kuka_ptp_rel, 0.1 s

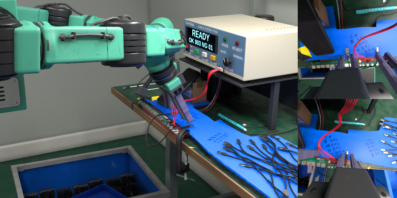R joints 85 -6 -101 42 -109 61 -123, 590 79 34, 47 0 -88, 0 -100 0, 18. L joints 76 33 -85 73 74 -78 41, 595 190 33, 14 0 -99, 0 -100 0, 18. Torso joints 685. Camera -1 -948 497, 40 86 -33, 91 -42 -1

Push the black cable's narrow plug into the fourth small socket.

R: PTP_REL {A1 -0.36, A2 -0.47, A3 0.01, A4 -0.96, A5 -0.02, A6 -0.29, A7 -0.40}
L: PTP_REL {A1 -0.11, A2 -0.06, A3 -0.03, A4 -0.14, A5 -0.06, A6 0.13, A7 -0.05}
